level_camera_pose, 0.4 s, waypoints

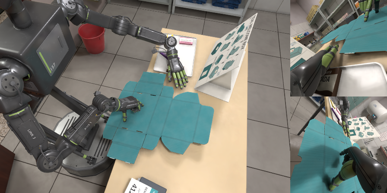R -54 946 534, 30 95 -12, 73 -15 66, 74, tips 12 -16 121, 14 103 124, 6 44 75, -10 40 66, -21 39 60. L 166 992 762, 5 93 -37, -24 37 90, 29, tips 55 -104 74, 27 -143 96, 5 -153 102, -17 -145 97, -40 -121 88. Base. Camera 1759, 0 83 55, 100 0 0
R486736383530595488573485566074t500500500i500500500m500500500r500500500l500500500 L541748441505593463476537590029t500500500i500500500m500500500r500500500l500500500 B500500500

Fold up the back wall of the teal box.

R486740383540591486571479567061t507510504i504499500 Lt499500500l500499498
